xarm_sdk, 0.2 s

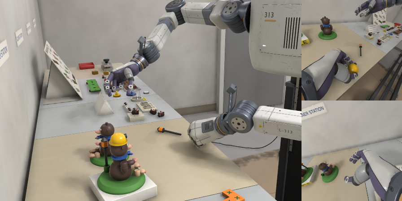R 515 -389 155, 49 59 -64, 77 -64 0, 54, tips 15 12 124, 24 81 125, 7 82 125, -10 40 66, -22 39 60. L 375 -112 28, -47 -53 -71, -75 66 0, 19, tips 15 -23 124, 15 -70 125, 6 -44 68, -10 -40 60, -21 -39 54. Base. Camera 1062 562 470, -56 -77 -31, -80 60 -4
right.set_servo_cartesian([515.0, -389.3, 155.0, 179.9, -50.1, 50.4])
right.set_gripper_position(482)
right.move_thumb(14.8, 11.9, 124.4)
right.move_index(24.1, 81.0, 125.2)
right.move_middle(6.6, 81.6, 125.1)
right.move_ring(-10.2, 40.1, 65.8)
right.move_little(-21.7, 39.1, 59.5)
left.set_servo_cartesian([375.5, -111.6, 27.7, 179.6, -44.8, -130.7])
left.set_gripper_position(168)
left.move_thumb(14.9, -23.1, 124.2)
left.move_index(15.1, -70.3, 125.3)
left.move_middle(6.3, -43.9, 67.6)
left.move_ring(-9.5, -40.2, 60.2)
left.move_little(-21.2, -39.5, 54.2)
base.move(0.0, 0.0, 0.0)

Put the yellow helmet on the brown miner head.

right.set_gripper_position(483)
right.move_thumb(15.0, 11.2, 124.4)
right.move_index(24.2, 80.8, 125.2)
right.move_middle(6.6, 81.5, 125.1)
right.move_ring(-10.2, 40.1, 65.4)
right.move_little(-21.4, 39.1, 59.6)
left.set_servo_cartesian([375.5, -111.6, 44.7, 179.6, -44.8, -130.7])
left.set_gripper_position(36)
left.move_thumb(14.9, -28.1, 123.2)
left.move_index(15.1, -65.3, 124.3)
left.move_middle(6.3, -43.9, 66.6)
left.move_ring(-9.5, -41.2, 59.0)
left.move_little(-21.2, -40.4, 53.7)
base.move(-0.1, -0.2, 0.0)
